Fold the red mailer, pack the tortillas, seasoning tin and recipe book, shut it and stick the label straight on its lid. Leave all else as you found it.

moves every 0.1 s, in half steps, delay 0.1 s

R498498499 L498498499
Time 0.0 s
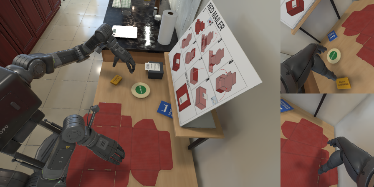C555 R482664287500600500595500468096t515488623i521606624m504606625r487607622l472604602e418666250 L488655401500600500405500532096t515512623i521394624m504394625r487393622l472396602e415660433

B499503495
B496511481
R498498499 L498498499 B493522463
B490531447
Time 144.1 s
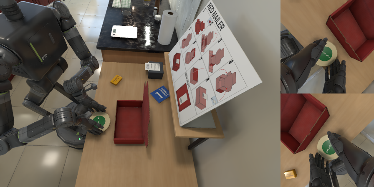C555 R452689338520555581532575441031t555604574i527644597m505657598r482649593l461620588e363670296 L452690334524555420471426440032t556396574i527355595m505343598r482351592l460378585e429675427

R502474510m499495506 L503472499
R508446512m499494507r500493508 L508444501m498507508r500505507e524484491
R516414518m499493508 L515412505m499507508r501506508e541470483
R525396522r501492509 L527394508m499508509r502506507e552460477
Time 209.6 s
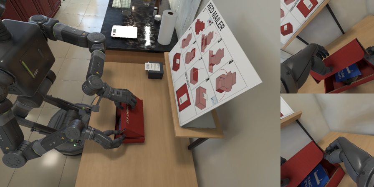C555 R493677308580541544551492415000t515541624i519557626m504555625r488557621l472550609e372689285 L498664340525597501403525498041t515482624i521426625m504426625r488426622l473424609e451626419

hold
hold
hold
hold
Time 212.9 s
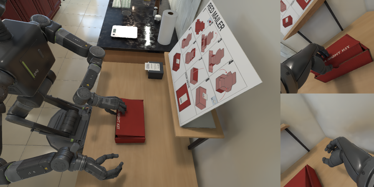C555 R491672277578542546554493416024t515527624i521567626m504566625r488567622l472569609e364669263 L485682340532595502405532496035t515475624i521427625m504424626r488429622l473427609e446648418

L493516501497500540500e508472497
L493524501499500537500m500504499e506478496
L495526502498500528500e505482498
L495518502500500515500m500503499e503490497
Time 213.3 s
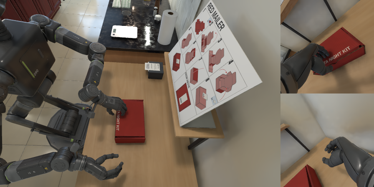C555 R491672277578542546554493416024t515527624i521567626m504566625r488567622l472569609e364669263 L483684340509600501401509495039t515480624i521426625m504425626r488426622l473424609e448642418

L497506503m500501500e501496498
Lm500499500e499500497
Li500502500
hold
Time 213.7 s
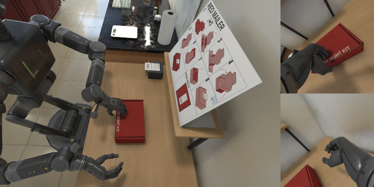C555 R491672277578542546554493416024t515527624i521567626m504566625r488567622l472569609e364669263 L483687340500600500400500495039t515480624i521425625m504428625r488425622l473424609e449641418

Li500503500
L499496502t500499500r500501500l500501500
L499476502t500495499e507470499
L501452507t501491498i500504499m500502500r500503500l500502500e512454503
L510444537500500489500t501485497i500506498m500504499e518456532
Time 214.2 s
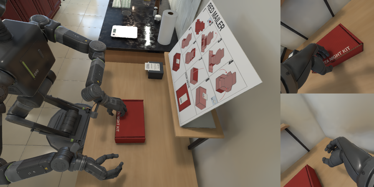C555 R491672277578542546554493416024t515527624i521567626m504566625r488567622l472569609e364669263 L483686340499600500400499495037t515479624i521427625m504427625r488426622l473425609e449639418

L516454571500500480500t500501501i500502500m500501501e519474565
L525480599502500472500t499504501r500502500l500502500e517490593
L531500611501500470500t500500501i500502500m500501500r500503500l500503500e512500604
L531514615501502468500t500502501i500499501m500501500e504508607
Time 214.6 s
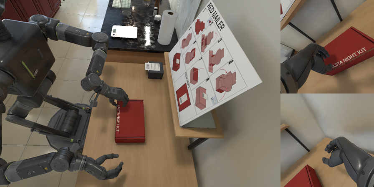C555 R491672277578542546554493416024t515527624i521567626m504566625r488567622l472569609e364669263 L487677354514599501401514495030t515474624i521430625m504428626r488429622l473427609e452633430

L531516615501502468500t500495499i500502500m500502499e497508604
L530514614501502468500t500503500m500502500e490506605
L530516614503500469500t500502500i500501500e483508602
L531516615501500468500e476508601
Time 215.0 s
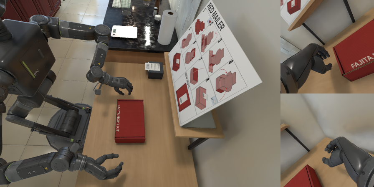C555 R491672277578542546554493416024t515527624i521567626m504566625r488567622l472569609e364669263 L494681376535594502406535497026t515472624i521432625m504431625r488431622l473429609e452634451

L531516615501500468500e470506596
L531518615501500468500e465506596
L530516612501502468500e460508589
L531518615502502466500e454512587
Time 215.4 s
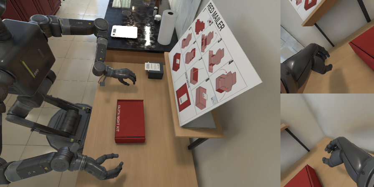C555 R491672277578542546554493416024t515527624i521567626m504566625r488567622l472569609e364669263 L501684399555584503416555498028t515474624i521431625m504431625r488431622l473429609e446636471

L531516615502500466500e451512579
L533516616501500468500e451510570
L533518616501500468500e451510564
L535518617502502466500e454512554
